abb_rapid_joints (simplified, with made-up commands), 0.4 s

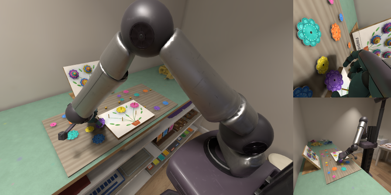R joints -52 53 -5 89 -69 42 75, 526 300 50, 13 -55 -83, 96 29 -4, 42, tips 15 8 117, 15 86 119, 6 44 74, -10 40 66, -21 39 59. Torso joints 742. Base. Camera -3 366 542, 69 -47 -56, -51 -86 9
MoveAbsJ [-51.5,52.6,-5.4,89.4,-68.6,42.4,74.6], v10, fine, tool0;
g_MoveTo 41.6;
Set_thumb [15.2,8.0,117.5];
Set_index [15.2,85.8,118.6];
Set_middle [6.1,43.6,74.1];
Set_ring [-9.6,40.0,65.9];
Set_little [-21.3,39.1,59.4];
Set_torso [742.1];
Set_base [0.0,0.0,0.0];

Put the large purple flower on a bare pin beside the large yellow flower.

MoveAbsJ [-51.5,54.3,-7.0,90.4,-70.9,39.9,77.7], v60, fine, tool0;
g_MoveTo 41.7;
Set_thumb [15.1,8.0,117.4];
Set_index [14.7,85.4,118.7];
Set_middle [6.1,43.9,74.6];
Set_ring [-9.7,40.0,66.1];
Set_little [-21.0,39.1,59.4];
Set_base [-0.1,-0.2,0.0];
